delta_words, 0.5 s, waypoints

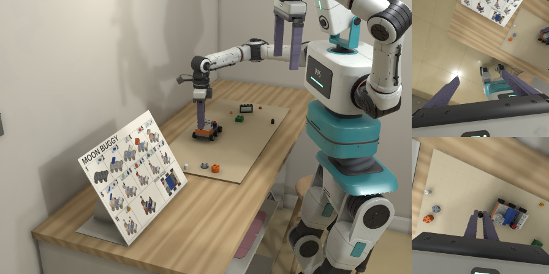R -19 816 1882, 0 100 0, 13 0 99, 15. L 230 393 1387, 0 100 0, -19 0 98, 128. Base. Camera 923, 0 42 91, 100 0 0

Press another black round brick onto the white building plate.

R left 15 up 7 away 69 tipaway 0 close 5 L right 0
